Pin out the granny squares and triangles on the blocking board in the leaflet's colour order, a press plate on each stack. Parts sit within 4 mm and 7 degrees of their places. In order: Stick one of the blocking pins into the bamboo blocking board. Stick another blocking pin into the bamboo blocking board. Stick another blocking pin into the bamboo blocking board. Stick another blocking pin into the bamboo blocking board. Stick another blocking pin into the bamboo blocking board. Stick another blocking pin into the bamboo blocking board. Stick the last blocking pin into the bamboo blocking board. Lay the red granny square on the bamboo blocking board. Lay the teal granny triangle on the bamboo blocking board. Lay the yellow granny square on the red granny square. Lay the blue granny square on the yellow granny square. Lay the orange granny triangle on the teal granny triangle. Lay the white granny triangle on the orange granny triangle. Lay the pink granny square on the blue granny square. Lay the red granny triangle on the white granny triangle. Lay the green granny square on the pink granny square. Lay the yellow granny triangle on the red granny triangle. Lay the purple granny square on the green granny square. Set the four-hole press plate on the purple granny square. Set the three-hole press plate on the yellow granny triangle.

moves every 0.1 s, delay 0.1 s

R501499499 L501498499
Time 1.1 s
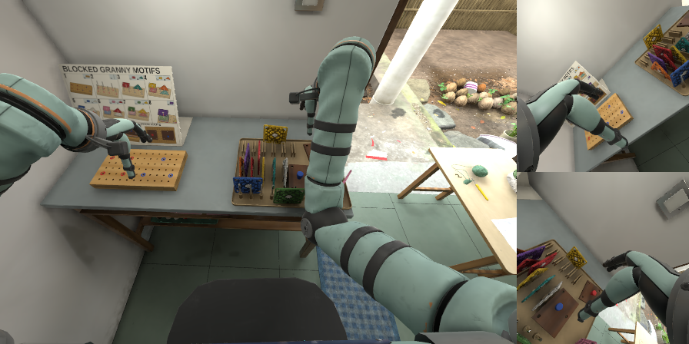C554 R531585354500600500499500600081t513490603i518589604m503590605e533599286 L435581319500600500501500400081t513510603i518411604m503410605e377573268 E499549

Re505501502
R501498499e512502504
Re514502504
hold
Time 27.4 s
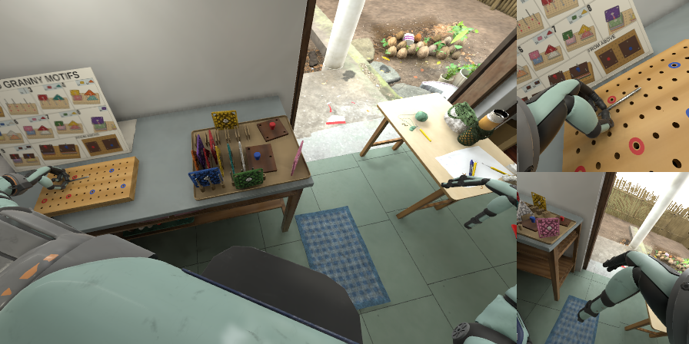C558 R611611293458591500501500600081t513490603i518589604m503590605e592614225 L330648333533594509526500403000t515470590i516456591m505463561e381589273 E520554

L500490498i500503499m500500497
L500486499t500498500i500502500
L501483499
L501480499
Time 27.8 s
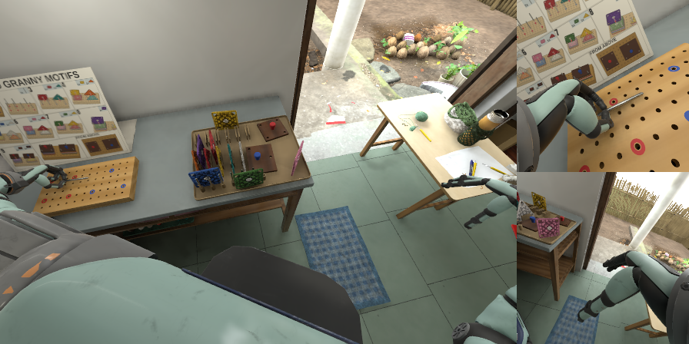C558 R611611292458591500501500600081t513490603i518589604m503590605e593614225 L330644333533594509526500403000t514470590i516456592m505463557e382591271 E520554

L501479499500500503500
L500480499500499508500
L500481498500498512500e509517486
L499481499500498514500
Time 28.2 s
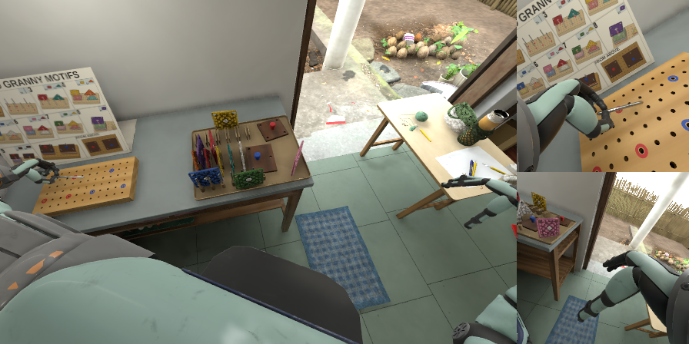C558 R611611292458591500501500600081t513490603i518589604m503590605e593614225 L330636333524597509527502404000t514470591i516456592m505463557e384596266 E520554

L498482499499498515500t501496498i501503498
L497483499498498515500
L496483500498498516500
L496484500498498516500t500497499
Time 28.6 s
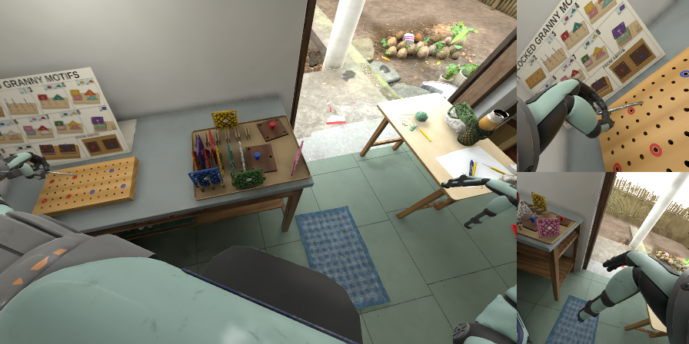C558 R611611293458591500501500600081t513490603i518589604m503590605e592614225 L328630333504600507529506404000t515470591i516456592m505463557e386599262 E520554

L496485500497498516500
L496487499496498516500
L495487499496498516500
L495487500496497515500
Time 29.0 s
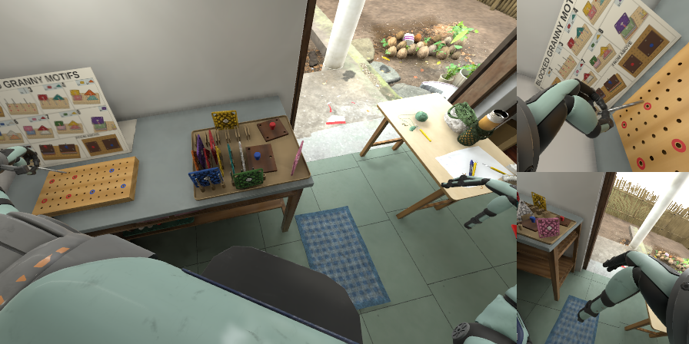C558 R611611293458591500501500600081t513490603i518589604m503590605e592614225 L324623333475597501530509405000t515470591i516456592m505463557e388602258 E520554

L495489500495497515500
L495489500494497516500
L495490500494497515500
L495491500494496515500
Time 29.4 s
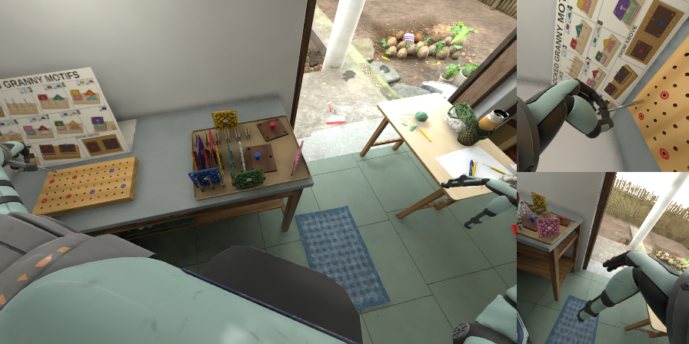C558 R611611293458591500501500600081t513490603i518589604m503590605e592614225 L321618333453588492533509406000t515470591i516456592m505463557e388602258 E520554

L494492500493496515500
L494492501493496515500
L495493500493496515500
L495495500492496514500
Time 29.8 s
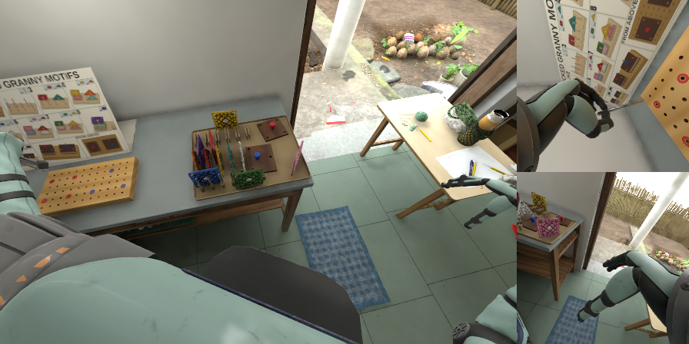C558 R611611293458591500501500600081t513490603i518589604m503590605e592614225 L318615333435574480536507407000t515470591i516456592m505463557e389603260 E520554

L494497500492495514500
L495498500492495513500
L496499500492495512500
L496500500492496512500
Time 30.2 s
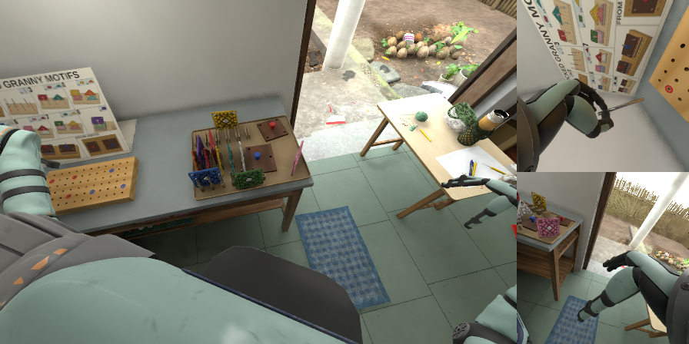C558 R611611292458591500501500600081t513490603i518589604m503590605e592614225 L315614333424556467542503409000t515470591i516456592m505463557e390603263 E520554

L497502500493496511500
L498504500494496509500
L498506500495496507500
L499507500496497505500
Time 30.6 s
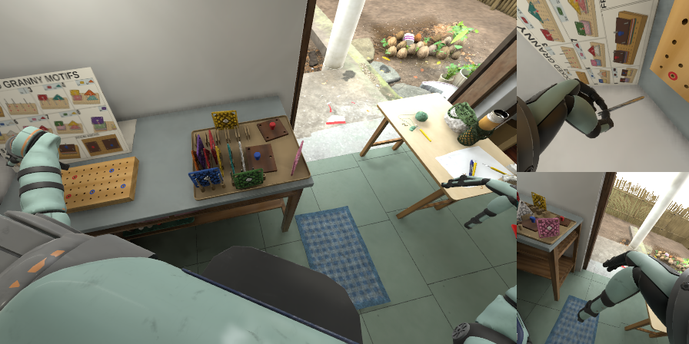C558 R611611292458591500501500600081t513490603i518589604m503590605e592614225 L313615333419541458547501412000t515470591i516456592m505463557e391603266 E520554

L500506499497498504500
L500506498
L501504499
L501501499
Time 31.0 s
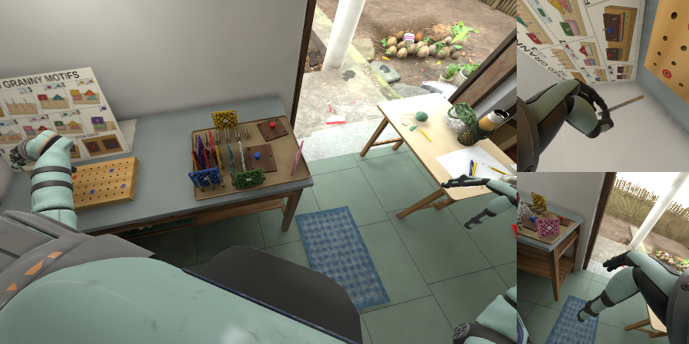C558 R611611292458591500501500600081t513490603i518589604m503590605e592614225 L313619333418534453550500413000t515470591i516456592m505463557e392604268 E520554

Lt501497498i500502499
hold
hold
hold
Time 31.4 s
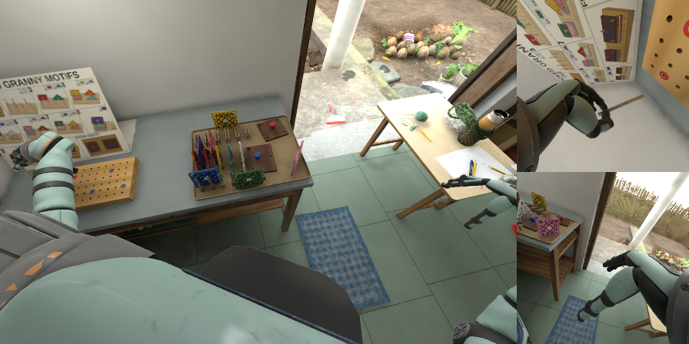C558 R611611292458591500501500600081t513490603i518589604m503590605e592614225 L313619333418534453550500413000t515469590i516456592m505463557e392604268 E520554

L500498499501500499500
L500498499503500498500
L501498500504501497500
L501498499505501496500
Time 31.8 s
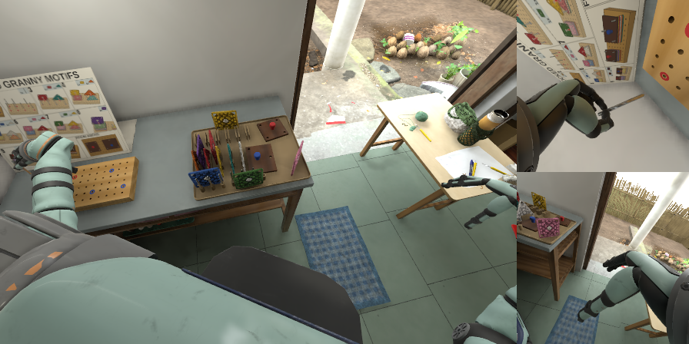C558 R611611292458591500501500600081t513490603i518589604m503590605e592614225 L313620333419537455549501413000t515469590i516456592m505463557e392604267 E520554

L500497499505500496500
L501498499505500496500
L501498499505501496500
L500498499504500496500
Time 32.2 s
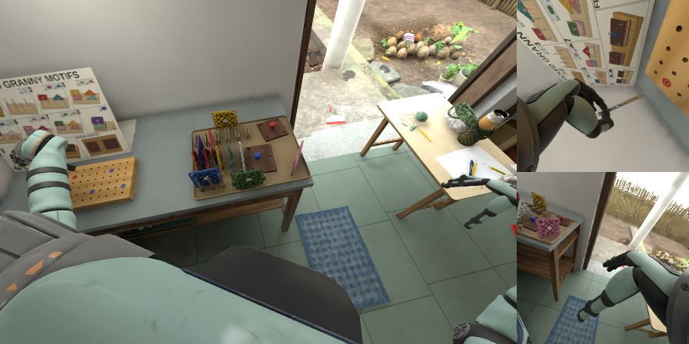C558 R611611292458591500501500600081t513490603i518589604m503590605e592614225 L313620334421546459549505413000t515469590i516456592m505463557e392604266 E520554

L500498499503500497500
L501498499503500498500
hold
hold
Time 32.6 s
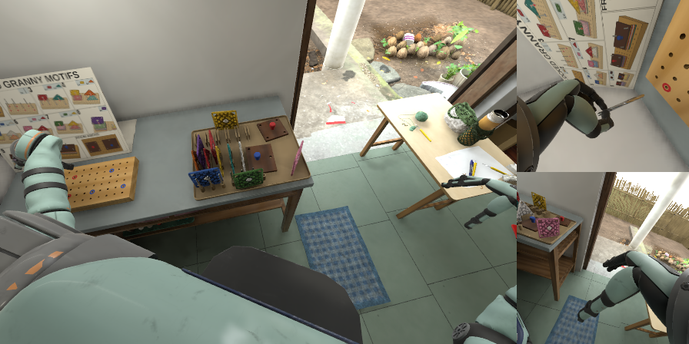C558 R611611292458591500501500600081t513490603i518589604m503590605e592614225 L313620334423551461549507413000t515469590i516456592m505463557e392605266 E520554

L500498499
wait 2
L503510497
L506521495
L504518496
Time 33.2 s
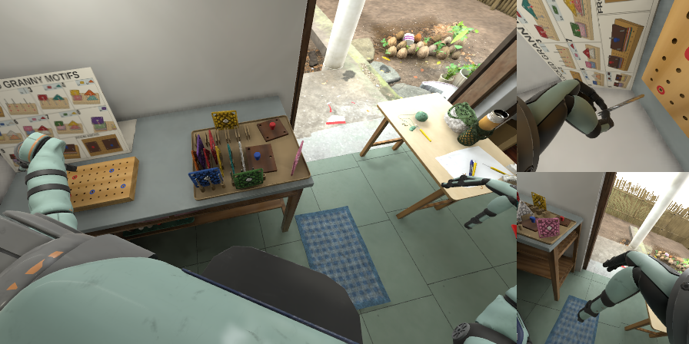C558 R611611292458591500501500600081t513490603i518589604m503590605e592614225 L314625333423551461549507413000t515469590i516456592m505463557e394606265 E520554

L500512498
L497508499
L496506499
L497503500
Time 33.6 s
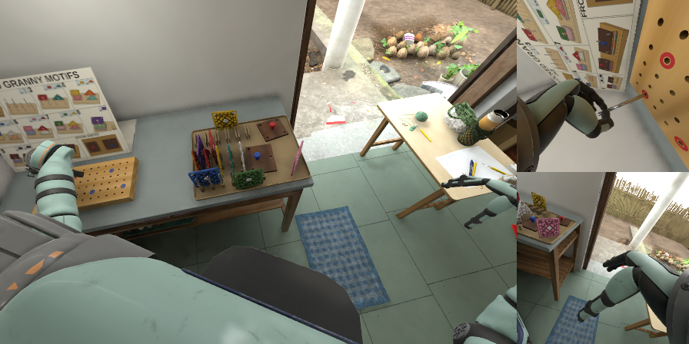C558 R611611292458591500501500600081t513490603i518589604m503590605e592614225 L313630333423551461549507413000t515469590i516456592m505463557e394606266 E520554

L498502500
L499502499
L500501498
hold
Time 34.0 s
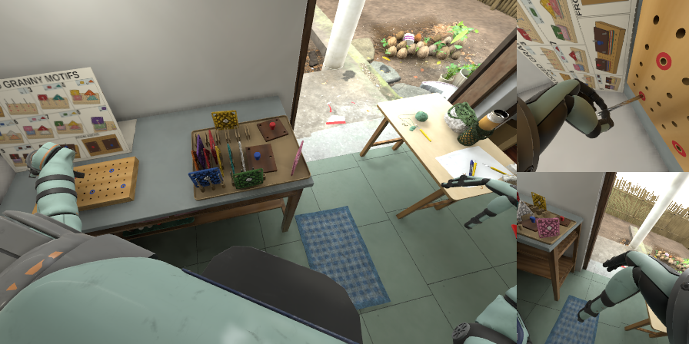C558 R611611292458591500501500600081t513490603i518589604m503590605e592614225 L313631333423551461549507413000t515469590i516456592m505463557e394606266 E520554

hold
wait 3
L501502499
L503505499
L503505499
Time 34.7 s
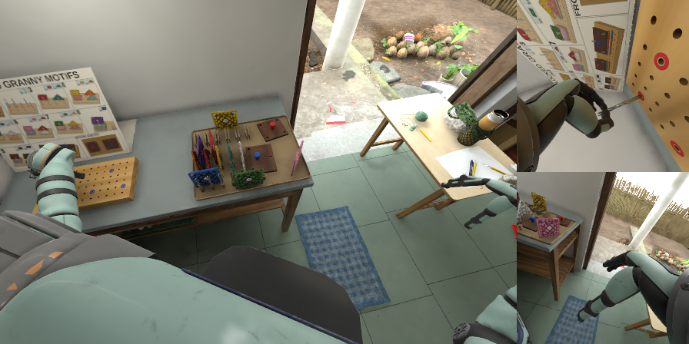C558 R611611292458591500501500600081t513490603i518589604m503590605e592614225 L313632333423551461549507413000t515469590i516456592m505463557e394606266 E520554

L502504499
L501503499
L500502499
L500501499
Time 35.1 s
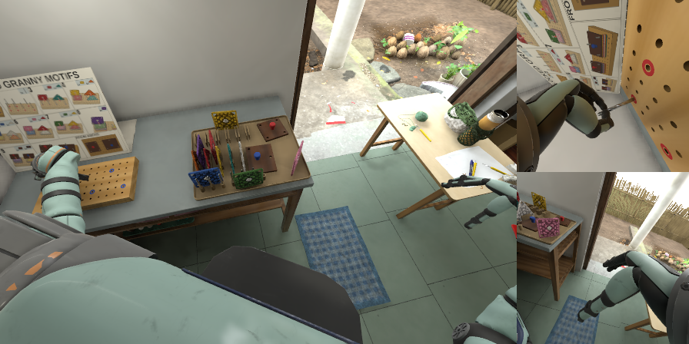C558 R611611292458591500501500600081t513490603i518589604m503590605e592614225 L314635333423551461549507413000t515469590i516456592m505463557e395607266 E520554

hold
hold
Lt500498500
Lt500499500i500501500
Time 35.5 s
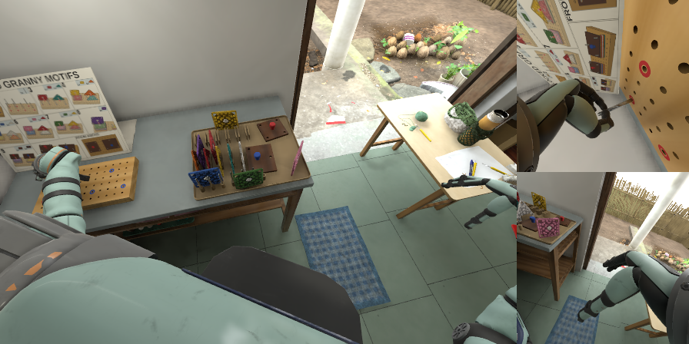C558 R611611292458591500501500600081t513490603i518589604m503590605e592614225 L314635333423551461549507413000t515469590i516456592m505463557e395607266 E520554

Lt500501500i500499500
Lt500502500i500498500
Lt500503500i500497500
Lt500503500i500497500
Lt500507500i499491499m500500502
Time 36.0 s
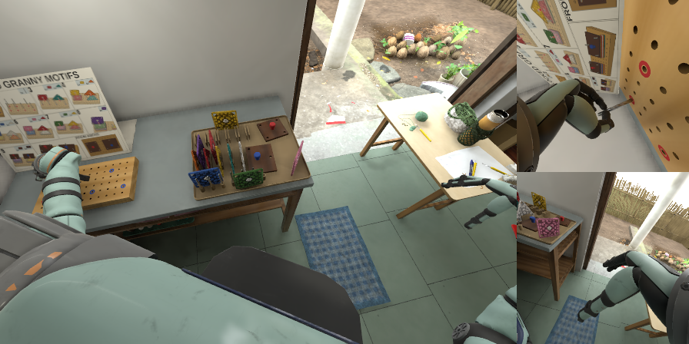C558 R611611292458591500501500600081t513490603i518589604m503590605e592614225 L314635333423551461549507413001t515472591i516454592m505463557e395607266 E520554

Lt500505500m500500504
Lt500503500m500500504
Lm500500503
L501497499m500500502
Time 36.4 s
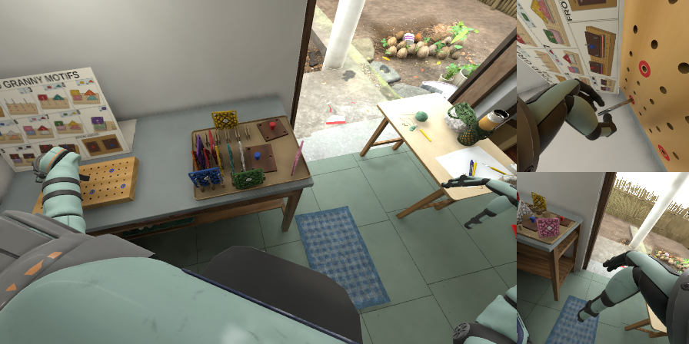C558 R611611292458591500501500600081t513490603i518589604m503590605e592614225 L314635333423551461549507413009t515476591i515445591m505463561e395607266 E520554

L502495499
L503493500
L505489501
L506485502
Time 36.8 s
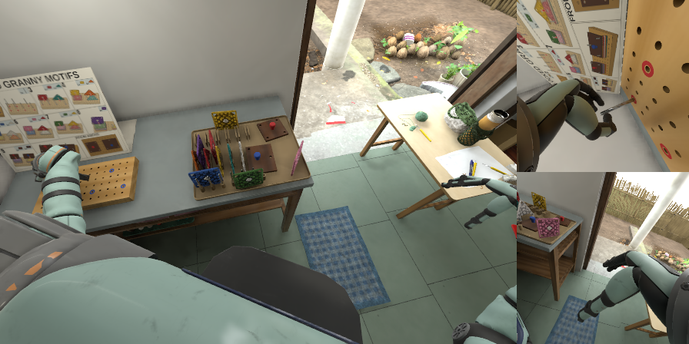C558 R611611292458591500501500600081t513490603i518589604m503590605e592614225 L315633333423551461549507413009t515476591i515445591m505464562e395607266 E520554

L504481501
L502479500
L501486499
L500494499
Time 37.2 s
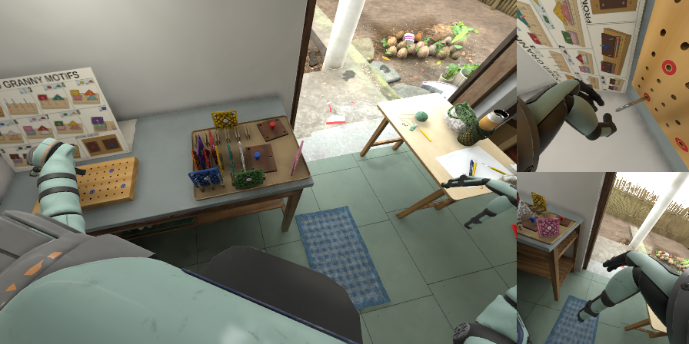C558 R611611292458591500501500600081t513490603i518589604m503590605e592614225 L316626334423551461549507413009t515476591i515445591m505464562e395607266 E520554

hold
hold
hold
Lt500502503i499496505
Lt500511511i498486512
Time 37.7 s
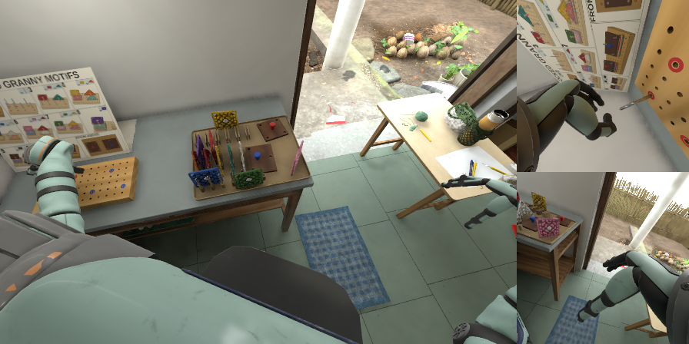C558 R611611292458591500501500600081t513490603i518589604m503590605e592614225 L316626334423551461549507413010t515477591i515444593m505464562e395607266 E520554

Lt501522514i498474513
Lt500528510i499474507
Lt498524503i500480501
hold
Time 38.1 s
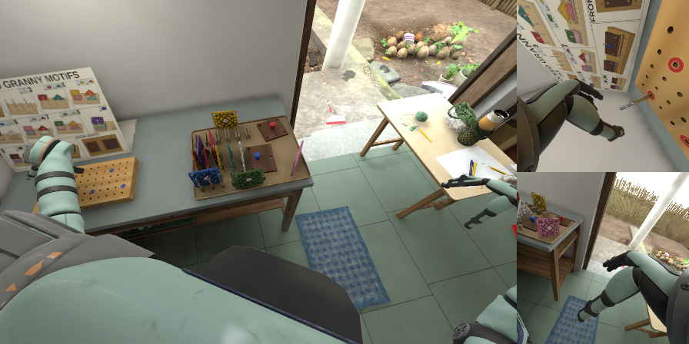C558 R611611292458591500501500600081t513490603i518589604m503590605e592614225 L316626334423551461549507413053t515504605i513415605m505464562e395607266 E520554

hold
hold
hold
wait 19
L512498498503502499500t500494501i500503501
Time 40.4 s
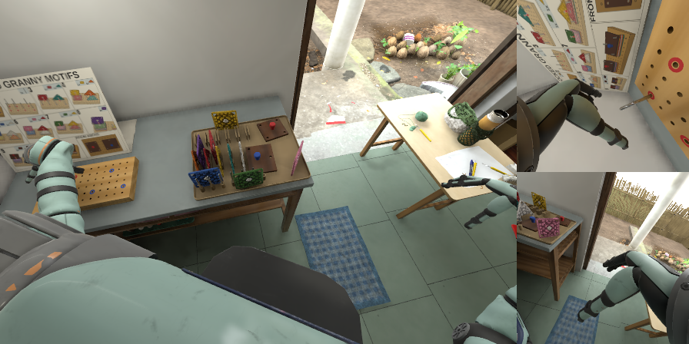C558 R611611292458591500501500600081t513490603i518589604m503590605e592614225 L316626334423551461549507413059t513510603i513412604m505464562e395607266 E520554

L525498498505504498500t500488501i500508501
L535497497507505496500t500485501i500512501
L542496497508506494500t500488500i500510500
L549495497509507493500t499489500i500506499e521515478
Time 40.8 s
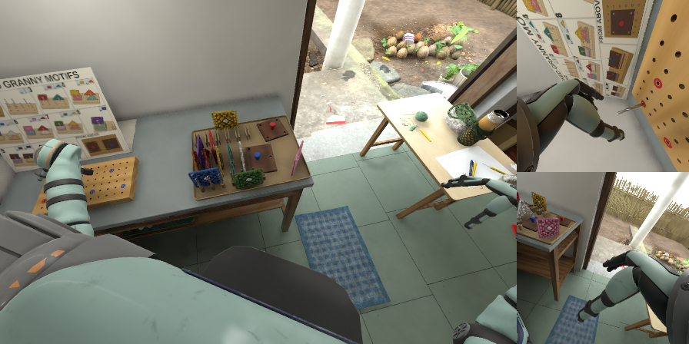C558 R611611292458591500501500600081t513490603i518589604m503590605e592614225 L328625334424558471544512411042t513497605i513423607m505464562e400611261 E520554

L554496497510508491500t500488500i500506499e523515478
L556495497509508489500t500487500i500510500e526514482
L556495497508507488500t500489500i500511500e527512487
L556494497507507487500t500491500i500511500
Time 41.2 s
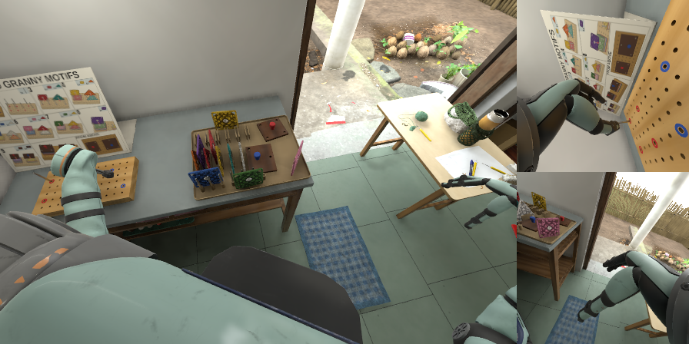C558 R611611293458591500501500600081t513490603i518589604m503590605e592614225 L352624334431571489535519408023t513484605i513433606m505464562e410618252 E520554

L555494498506508486500t500492500i500513500e519507488
L555494498505509485500t500496499i500507499e506502485
L555494498505509484500t501482494i502519494m500500498e498498485
L554495498504509484500t500498500i500503500m500500501e495497487
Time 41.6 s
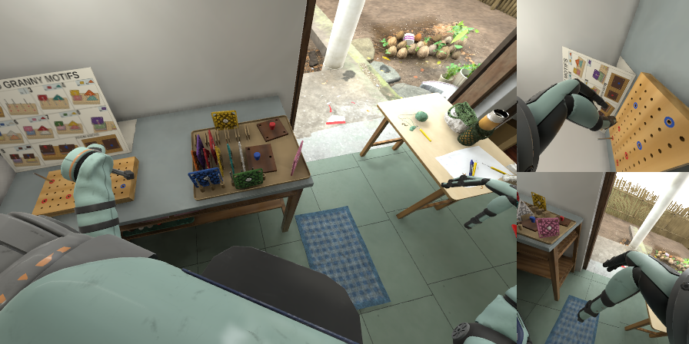C558 R611611292457591500501500600081t513490603i518589604m503590605e592614225 L381622333450586505527521406005t513473604i513448604m505464562e417621244 E520554

L554495498502510484500t501489496i502513496m500500499e500499492
L554496498501511484500t499507502i499494502m500500501e498499496
L554495499501512483500t499505502e502501499
L554495499500513483500e500501502
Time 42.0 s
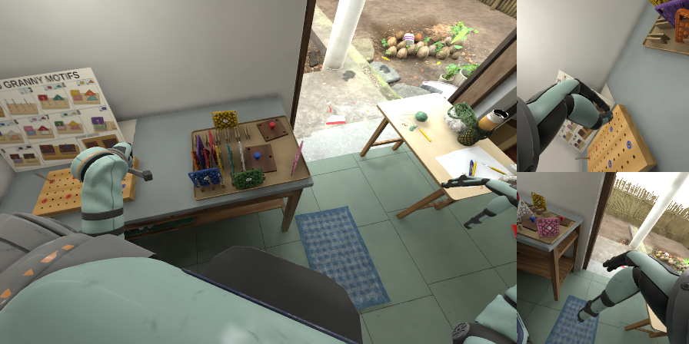C558 R611611293457590500501500600081t513490603i518589604m503590605e592614226 L402621333469594513518519403000t513469603i514453604m505464562e416620242 E520554

L553496499499514483500e495499504
L552497499498514483500t500501500e500501507
L552497499497515484500
L552498499496516484500
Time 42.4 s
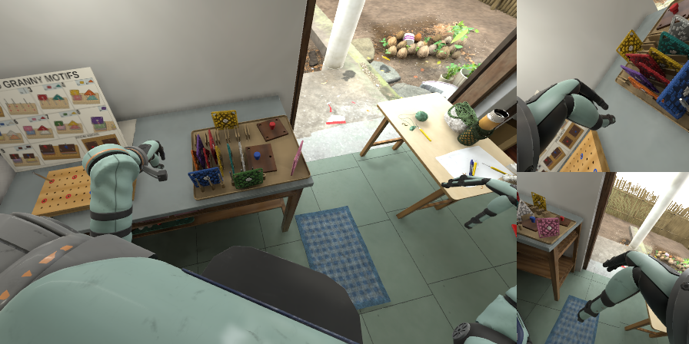C558 R611611293458591500501500600081t513490603i518589604m503590605e592614225 L427620333496599515502515401006t512474605i513448605m505463562e417621243 E520554

L552498500496517484500
L551500500495518485500
L549502500493519486500
L546503500492519486500e505501521
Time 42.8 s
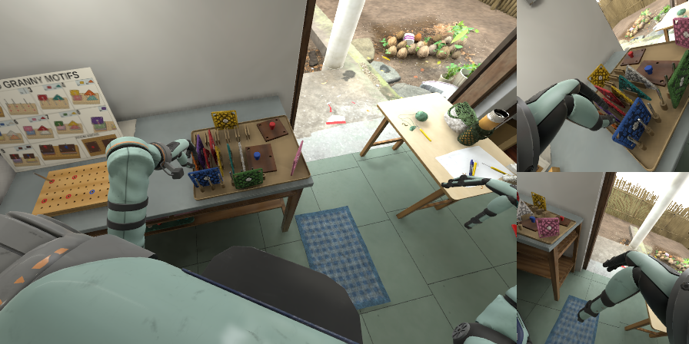C558 R611611292457590500501500600081t513490603i518589604m503590605e592614225 L454620333523597503475509404006t512474604i513448605m505463562e420622252 E520554

L542506500491519486500e507501521
L534509499490517488500
L524511499491513491500
L514512499493509494500
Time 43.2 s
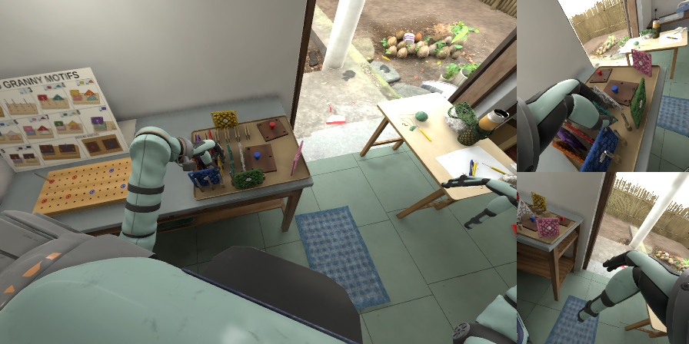C558 R611611292457590500501500600081t513490603i518589604m503590605e592614225 L469624332537591482453502412006t512474604i513448605m505463562e422622260 E520554

L506512499496505496500
L502507498
L501502498
hold
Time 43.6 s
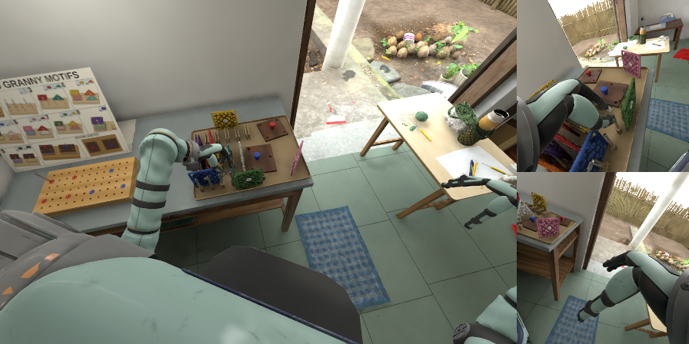C558 R611611292457591500501500600081t513490603i518589604m503590605e592614225 L471628331539589477449500414006t512474604i513448605m505463562e423622259 E520554

L499499500
hold
hold
hold
hold
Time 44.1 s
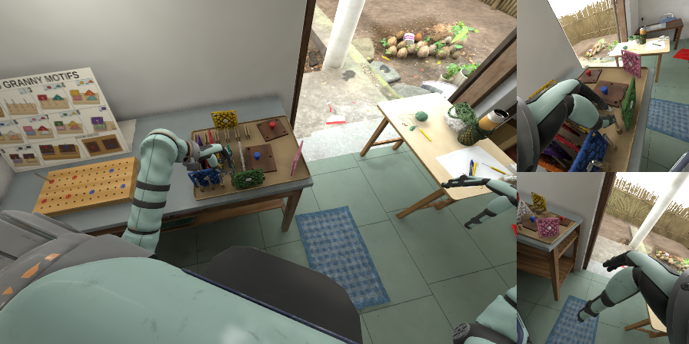C558 R611611292457591500501500600081t513490603i518589604m503590605e592614225 L471628331539589477449500414006t512474604i513448605m505463562e423622260 E520554

hold
L499499499
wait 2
L500506499
L501512498499500500500
L502512498
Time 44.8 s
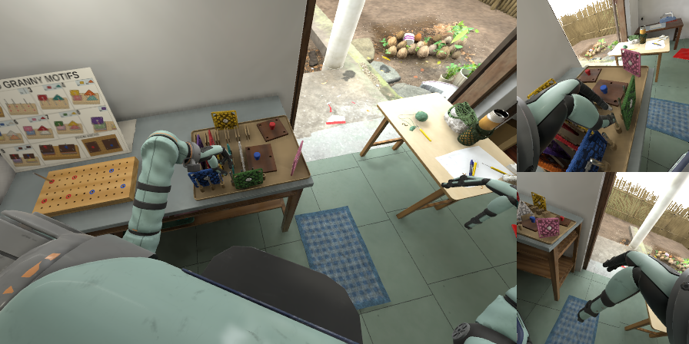C558 R611611292457591500501500600081t513490603i518589604m503590605e592614225 L472631331539589477449500414006t512474604i513448605m505463562e424623258 E520554

L502511498
L501508498e497499496
L500505499e492498498
L500502499e496499500
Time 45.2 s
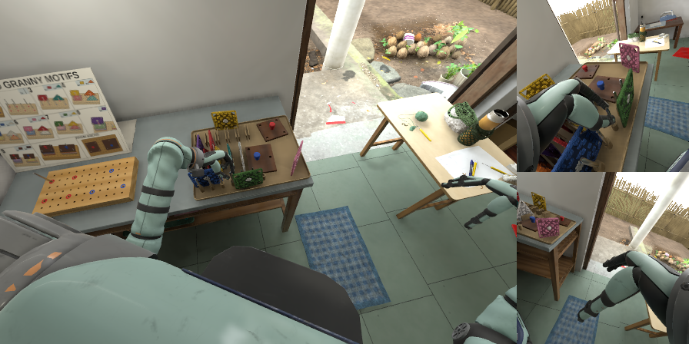C558 R611611292457590500501500600081t513490603i518589604m503590605e592614225 L472635331539589476449499414006t512474604i513448605m505463562e424623256 E520554

hold
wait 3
Lt500495500i500503501
L500499500
Lt500495500i500504500
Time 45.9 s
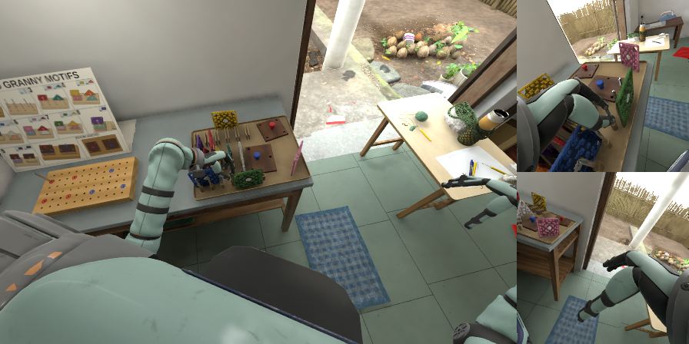C558 R611611292457591500501500600081t513490603i518589604m503590605e592614225 L472636331539589477449500414004t513472605i513448606m505463562e423623256 E520554

Lt500495500i501507500
Lt500496500i501506500
Lt500495500i501507499
Lt501496499i501505498
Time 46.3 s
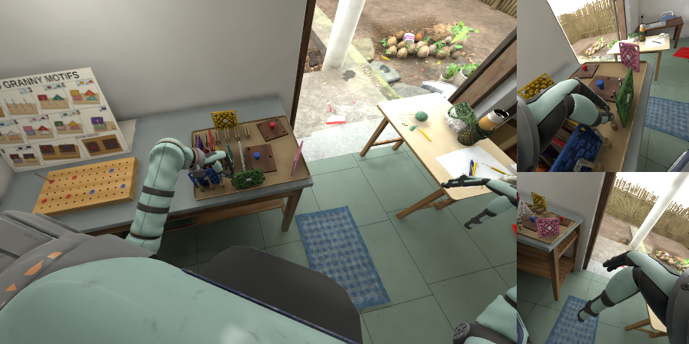C558 R611611292457590500501500600081t513490603i518589604m503590605e592614225 L473636331539589477449500414000t513468605i513453607m505463562e423623256 E520554

Lt501495498i501506498m500500497
L499495499i501505498
L499487499
L500476499m500500497
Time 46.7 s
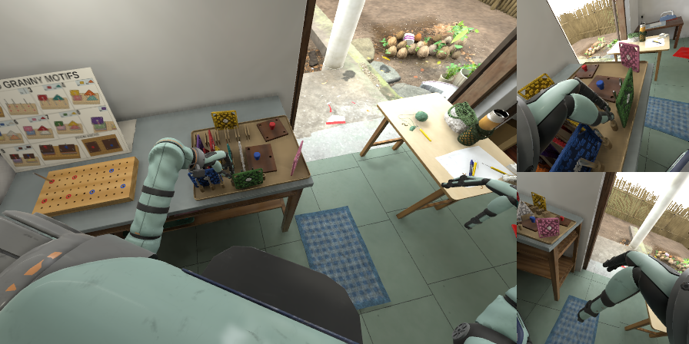C558 R611611292457590500501500600081t513490603i518589604m503590605e592614225 L472634331539589477449500414000t513468605i514454606m505463560e422622257 E520554

L500466499
L498457499500499500500e483491524
L495448499500497500500e479487529
L482451497500492500500e471483521
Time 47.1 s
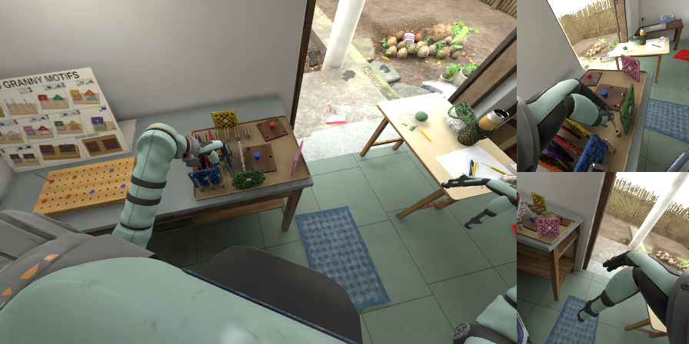C558 R611611292457590500501500600081t513490603i518589604m503590605e592614225 L472621331539589477450500413000t513468605i514454606m505463557e416620264 E520554

L462463494500487500500e466483500
L448474492500484499500e466485482
L442482492500484499500e470487472
L440488492500485500500e476488468
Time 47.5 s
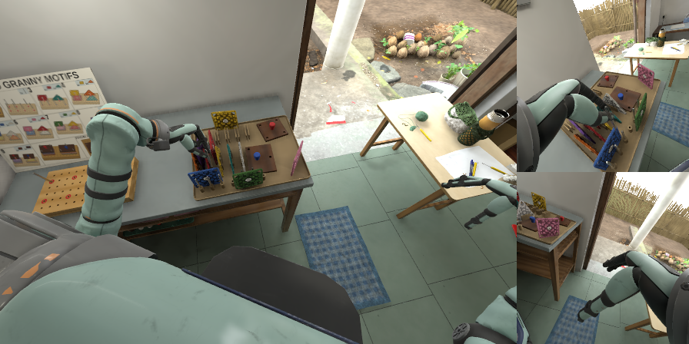C558 R611611292457590500501500600081t513490603i518589604m503590605e592614225 L455603329543589486470500405000t513468605i514454606m505463557e399611262 E520554

L439491492499486500500e482489467
L438493492499486500500e486490468
L438495492500487501500e490492471
L438497492500487501500e493493474
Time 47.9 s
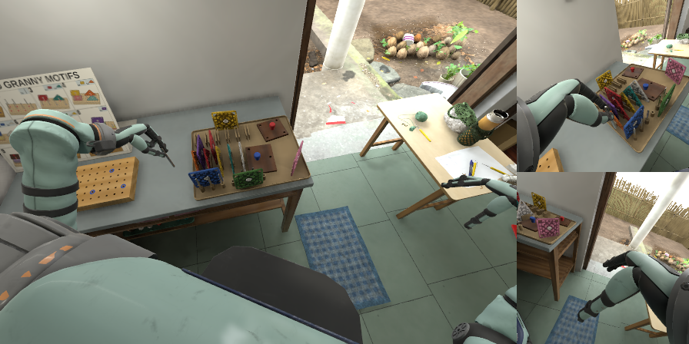C558 R611611293457590500501500600081t513490603i518589604m503590605e592614225 L428599327546589496491500400000t513468605i514454606m505463557e393607249 E520554

L438498492500486500500e495493478
L437499492500486500500e496494482
L437500491500487501500e496495487
L437501491500487501500e496495491
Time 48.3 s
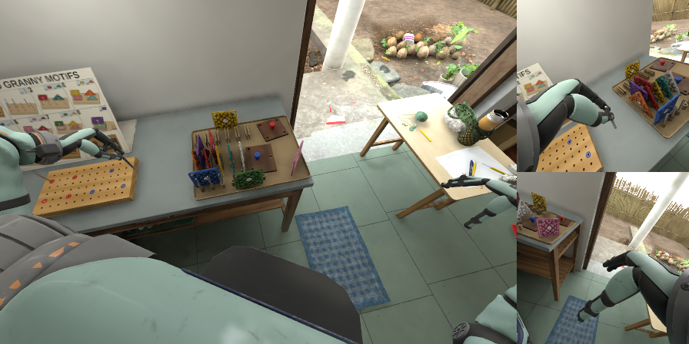C558 R611611293457590500501500600081t513490603i518589604m503590605e592614226 L404599324546589504508500400000t513468605i514454606m505463557e391605242 E520554

L438502492500486501500e496495495
L437503491499486501500e496495499
L437504491499486501500e495495502
L438505491500486501500e495496505
